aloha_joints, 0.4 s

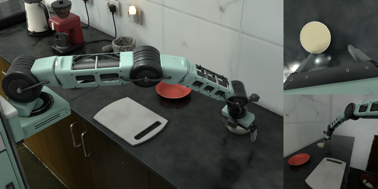R joints 44 81 13 43 1 43 -44, 823 -552 844, 32 2 -95, 1 -100 -2, 110. Torso joints 763. Camera -147 -1098 1790, 54 61 -58, 73 -68 -5
[0.765, 1.409, 0.227, 0.750, 0.013, 0.756, -0.766, 1.00, 0.763]

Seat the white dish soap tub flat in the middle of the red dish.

[0.745, 1.368, 0.209, 0.779, 0.005, 0.758, -0.734, 1.00, 0.762]
